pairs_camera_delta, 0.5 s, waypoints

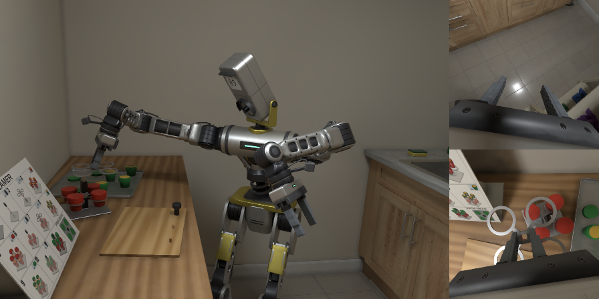R -464 52 1371, -41 91 5, -41 -24 88, 23. L 212 199 1005, 46 88 -11, -55 18 -81, 72. Base. Camera 607, 4 -97 -24

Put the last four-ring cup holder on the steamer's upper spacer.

R: position x=-62 y=-2 z=+60 rotation rx=-0.1 ry=-8.8 rz=-2.2 grip=-23 | L: position x=+0 y=+0 z=+0 | base forward=+0 left=+0 turn_left=+0.0
